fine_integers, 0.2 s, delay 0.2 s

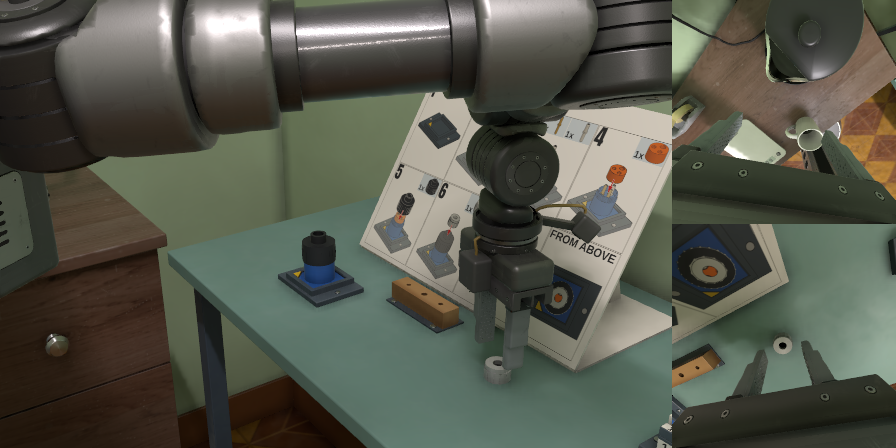R 419 -496 44, 0 0 -100, -71 -71 0, 48. L 436 411 277, 0 0 -100, 0 -100 0, 110. Base. Camera -327 -656 502, 83 39 -39, 42 -91 -2
41858,-49614,4385,-29024,11972,31,4777,43553,41127,27665,31414,0,-2,11000,0,0,0

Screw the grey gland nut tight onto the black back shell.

41975,-49578,3897,-29008,12029,14,4777,43537,41136,27663,31414,0,5,11000,-13,0,-2
